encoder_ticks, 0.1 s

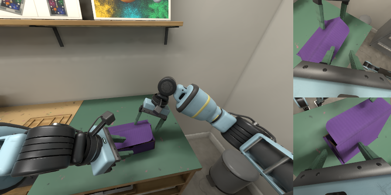R joints 94 28 -53 95 87 -96 -108, 521 -86 115, -8 42 -91, 23 89 39, 96. L joints 113 39 -81 135 64 -64 31, 414 12 152, 34 -58 -74, -92 -38 -13, 46. Torso joints 384. Base. Head -12 34. Camera 209 -19 485, 81 -17 -56, -21 -98 0
3122,2371,1441,3129,3037,951,821,96,3330,2492,1124,3587,2774,1324,2395,46,384,0,0,2048,1910,2433

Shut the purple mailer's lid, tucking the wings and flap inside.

3122,2370,1440,3129,3036,950,821,96,3334,2376,1124,3514,2750,1289,2491,46,383,0,0,2048,1911,2433
